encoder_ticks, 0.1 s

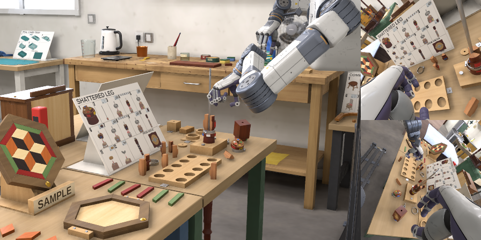R joints 90 125 -84 134 -60 67 132, 261 -397 371, 0 0 -100, 62 78 0, 30, tips 14 26 125, 21 78 126, 4 63 126, -10 43 56, -22 42 51. L joints 47 18 -77 119 14 -103 81, 428 -16 199, 0 0 -100, -100 1 0, 27, tips 16 -17 107, 16 -76 107, 6 -44 74, -10 -40 66, -22 -39 60. Torso joints 816. Base. Camera 331 1825 587, 14 -96 -23, -99 -14 0
3067,3474,1090,3567,1371,2815,3552,30,14,26,125,21,78,126,4,63,126,-10,43,56,-22,42,51,2580,2252,1167,3404,2204,873,2965,27,16,-17,107,16,-76,107,6,-44,74,-10,-40,66,-22,-39,60,816,0,0,2048

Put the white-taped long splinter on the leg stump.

3067,3475,1089,3567,1371,2814,3550,30,14,25,125,21,78,126,4,63,126,-10,43,55,-22,42,51,2523,2204,1124,3317,2122,877,3050,28,16,-17,107,16,-76,107,6,-44,75,-10,-40,66,-22,-39,60,817,0,0,2048
